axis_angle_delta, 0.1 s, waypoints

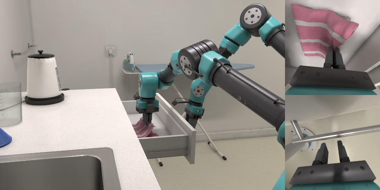R 626 -279 793, 13 16 -98, 76 -64 0, 30. L 755 -102 831, 0 0 -100, -53 -85 0, 5. Camera -2 897 1289, 60 -76 -26, -79 -62 0

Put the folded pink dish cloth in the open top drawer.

right position: 0.0 0.0 0.0
left position: -0.4 -0.7 -2.0; gripper: 0.6
